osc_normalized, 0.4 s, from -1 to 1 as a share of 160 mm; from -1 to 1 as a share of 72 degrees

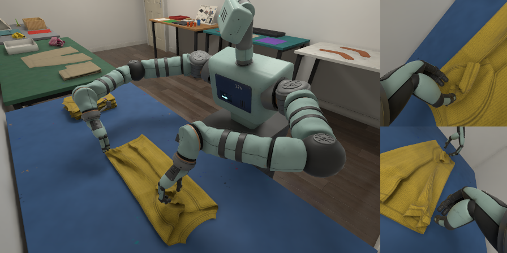R 634 -194 59, 0 0 -100, 15 99 0, 9, tips 13 30 103, 18 51 105, 3 52 105. L 562 147 58, -14 0 -99, -99 2 14, 28, tips 13 -19 104, 18 -60 105, 3 -60 105. Base. Camera 778 483 582, -53 -63 -57, -76 65 0

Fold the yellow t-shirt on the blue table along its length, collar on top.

[0.041, 0.012, -0.039, 0.004, 0.016, 0.000, 0.64, 0.005, -0.003, -0.001, 0.000, 0.003, -0.007, 0.000, 0.005, -0.002, 0.016, -0.025, 0.006, 0.000, 0.042, -0.007, -0.01, 0.000, 0.052, 0.000, 0.000, -0.048, 0.001, 0.000, -0.051, 0.000, 0.000, 0.000, 0.000]
